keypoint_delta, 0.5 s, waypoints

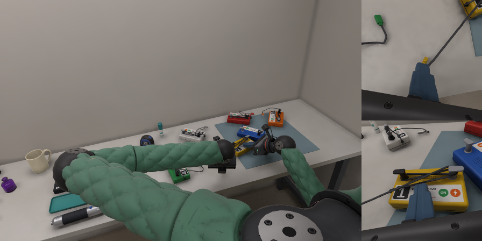R 258 801 983, -63 44 64, 71 -1 71, 0. L 112 789 814, 3 88 48, 100 1 -9, 0. Camera 845, -4 54 84, 100 8 0

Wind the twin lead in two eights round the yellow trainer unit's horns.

R499506501498504495504504502 L501500501
